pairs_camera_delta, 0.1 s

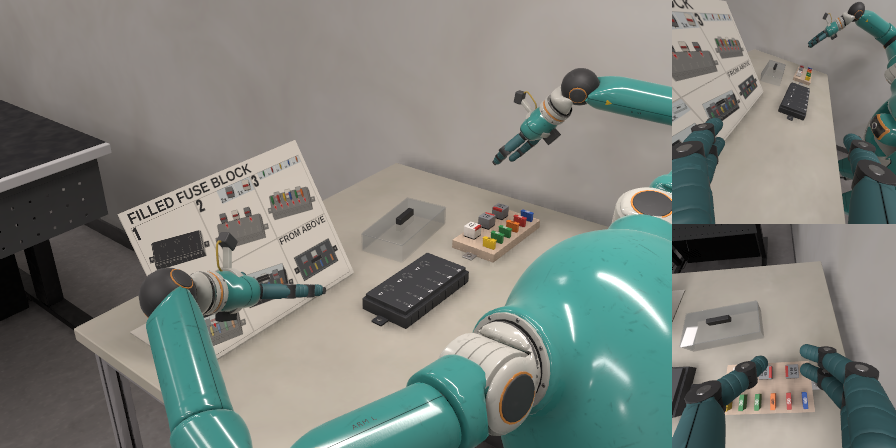R 371 -150 1613, -46 51 73, 67 -35 66, 34, tips 0 -26 145, 12 25 147, -12 25 147. L -94 98 1143, 52 2 85, 85 2 -52, 126, tips 0 75 145, 12 -74 147, -12 -74 147. Base. Camera 814, -4 -88 -47

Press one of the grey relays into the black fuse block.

R: position x=+11 y=+9 z=+6 rotation rx=+0.7 ry=+0.7 rz=-1.3 grip=+1 thumb thumb_x=+0 thumb_y=+0 thumb_z=+0 index index_x=+0 index_y=+0 index_z=+0 middle middle_x=+0 middle_y=+0 middle_z=+0 | L: position x=+0 y=+0 z=+0 | base forward=+0 left=+0 turn_left=+0.0
